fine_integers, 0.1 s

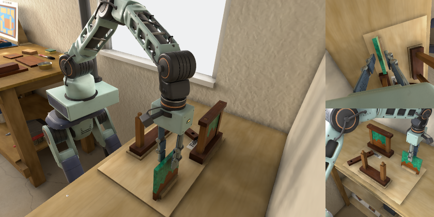R 621 -52 136, 0 0 -100, -99 -11 0, 34. Camera 890 -409 565, -56 66 -51, 74 67 5
62054,-5241,13607,23378,-20973,-3,3444

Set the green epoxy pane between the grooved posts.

62032,-5339,13007,23384,-20968,9,3444
